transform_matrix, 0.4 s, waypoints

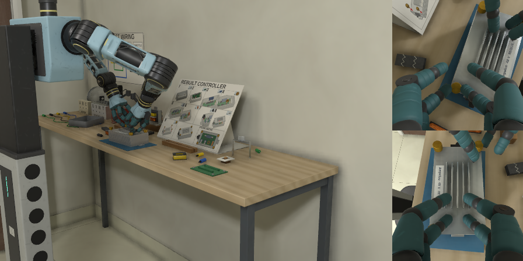R 379 -48 77, -1 57 -82, 100 1 0, 16, tips 19 -16 131, 19 16 131, -19 16 131, -19 -16 131. L 420 64 78, 15 -46 -87, -95 -32 0, 27, tips 18 21 131, 19 -22 131, -19 -16 131, -19 12 130. Base. Camera -717 -1578 461, 68 70 -21, 72 -69 -1
right matrix: -0.010 1.000 -0.008 0.379 0.819 0.013 0.574 -0.048 0.574 -0.001 -0.819 0.077; gripper: 0.016; thumb: 0.019 -0.016 0.131; index: 0.019 0.016 0.131; middle: -0.019 0.016 0.131; ring: -0.019 -0.016 0.131
left matrix: 0.277 -0.949 0.152 0.420 -0.829 -0.316 -0.461 0.064 0.485 0.001 -0.874 0.078; gripper: 0.027; thumb: 0.018 0.021 0.131; index: 0.019 -0.022 0.131; middle: -0.019 -0.016 0.131; ring: -0.019 0.012 0.130
base: 0.000 0.000 0.000

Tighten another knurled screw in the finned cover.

right matrix: -0.012 1.000 -0.010 0.379 0.817 0.016 0.577 -0.047 0.577 -0.001 -0.817 0.069; middle: -0.019 0.022 0.133; ring: -0.019 -0.019 0.133
left matrix: -0.093 -0.994 -0.052 0.419 -0.864 0.106 -0.492 0.062 0.495 0.000 -0.869 0.079; gripper: 0.026; index: 0.019 -0.021 0.131; middle: -0.019 0.003 0.123; ring: -0.019 -0.002 0.123
